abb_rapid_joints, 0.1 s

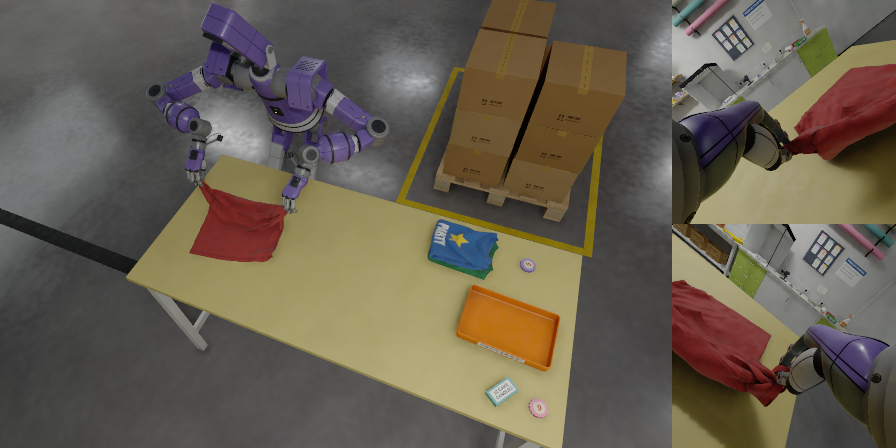R joints 84 62 -76 137 22 -72 72, 468 -152 123, 22 3 -98, 96 14 22, 0, tips 18 45 122, 21 59 126, 4 54 124, -12 50 122. L joints 32 69 -16 134 34 -59 46, 465 259 123, 22 -3 -98, -97 12 -22, 1, tips 15 -43 123, 22 -60 126, 4 -59 126, -12 -52 122. Torso joints 421. Base. Camera 1356 882 1432, -54 -26 -80, -37 93 -5
T_ROB_R: MoveAbsJ [84.4,61.9,-75.6,136.9,22.4,-71.6,72.2], vmax, fine, tool0;
T_ROB_R: g_MoveTo 0.0;
T_ROB_R: Set_thumb [18.1,44.8,121.8];
T_ROB_R: Set_index [21.4,58.6,126.0];
T_ROB_R: Set_middle [3.6,54.2,124.1];
T_ROB_R: Set_ring [-12.4,50.2,121.8];
T_ROB_L: MoveAbsJ [31.9,69.0,-16.0,133.8,33.7,-59.4,46.4], vmax, fine, tool0;
T_ROB_L: g_MoveTo 1.4;
T_ROB_L: Set_thumb [15.4,-43.3,122.6];
T_ROB_L: Set_index [21.6,-60.2,126.2];
T_ROB_L: Set_middle [4.4,-59.1,125.6];
T_ROB_L: Set_ring [-12.4,-52.3,121.7];
Set_torso [420.5];
Set_base [0.0,0.0,0.0];

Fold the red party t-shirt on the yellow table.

T_ROB_R: MoveAbsJ [82.8,62.5,-78.6,138.5,20.5,-72.2,74.0], vmax, fine, tool0;
T_ROB_R: Set_thumb [19.3,68.1,109.6];
T_ROB_R: Set_index [19.7,37.6,116.7];
T_ROB_R: Set_middle [4.6,47.5,121.2];
T_ROB_L: MoveAbsJ [25.8,70.6,-15.1,135.4,31.3,-57.9,49.0], vmax, fine, tool0;
T_ROB_L: g_MoveTo 0.0;
T_ROB_L: Set_thumb [19.3,-69.2,109.2];
T_ROB_L: Set_index [19.8,-38.7,117.1];
T_ROB_L: Set_middle [4.5,-48.6,121.3];
